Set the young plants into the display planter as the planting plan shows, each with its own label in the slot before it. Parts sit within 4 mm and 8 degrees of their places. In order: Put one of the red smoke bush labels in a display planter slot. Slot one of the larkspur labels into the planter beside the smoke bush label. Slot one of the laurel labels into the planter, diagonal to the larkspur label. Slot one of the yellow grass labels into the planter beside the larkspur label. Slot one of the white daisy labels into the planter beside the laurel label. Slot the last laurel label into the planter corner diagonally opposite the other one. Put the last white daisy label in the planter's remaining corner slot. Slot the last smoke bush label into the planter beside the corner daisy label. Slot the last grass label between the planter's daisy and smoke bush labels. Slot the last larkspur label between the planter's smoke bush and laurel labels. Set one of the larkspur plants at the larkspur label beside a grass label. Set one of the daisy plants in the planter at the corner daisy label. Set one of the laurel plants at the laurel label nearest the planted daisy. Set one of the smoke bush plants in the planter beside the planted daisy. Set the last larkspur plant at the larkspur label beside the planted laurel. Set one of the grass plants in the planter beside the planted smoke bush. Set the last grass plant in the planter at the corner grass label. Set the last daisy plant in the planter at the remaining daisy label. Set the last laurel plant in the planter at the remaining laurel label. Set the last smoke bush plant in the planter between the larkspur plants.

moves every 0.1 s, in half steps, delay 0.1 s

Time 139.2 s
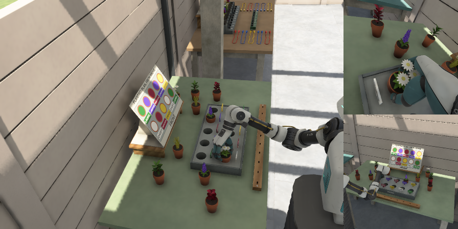C538 R544785522513596476413500451052t515513624i524579625m506580625r490543556l478542551e627766521

Rt501497500i500504500m500503500
Rt500496500i500505500m500505500
hold
Rr500499502l500499502
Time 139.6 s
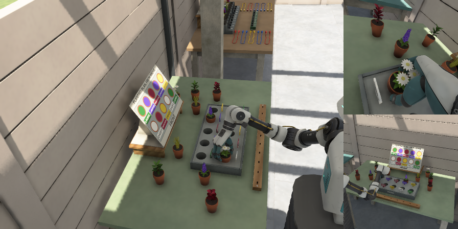C538 R544785522513596476413500451060t515509624i524584625m506584625r490543556l478542551e627766521

Rr500499504l500499503
Rr500497505l501498506
Rr500499506l500499504
Rt500501500
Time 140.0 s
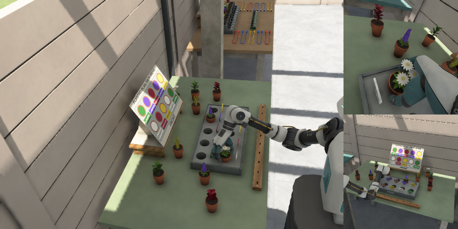C538 R544785522513596476413500451062t515508624i524585626m506585626r490541560l478540555e627766521

Rr500500504l500500502
hold
hold
R496478505t500497500i500503500m500503500r500500501l500500502
